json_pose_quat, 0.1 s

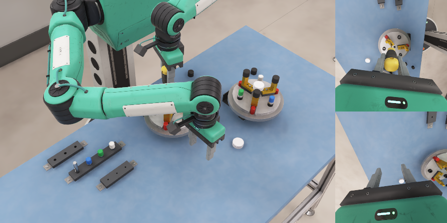R 696 -241 223, 0 0 -100, -100 0 0, 56. L 458 -156 274, -1 0 -100, -96 29 1, 32. Base. Camera 1135 -741 1116, -50 43 -75, 66 75 0
{"right": {"position": [0.696, -0.241, 0.223], "rotation": [0.002, -0.707, 0.708, 0.000], "gripper": 0.056}, "left": {"position": [0.458, -0.156, 0.274], "rotation": [0.005, 0.595, -0.804, -0.003], "gripper": 0.032}, "base": [0.000, 0.000, 0.000]}

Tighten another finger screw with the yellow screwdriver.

{"left": {"position": [0.459, -0.156, 0.275], "rotation": [0.001, 0.780, -0.626, -0.003], "gripper": 0.000}}
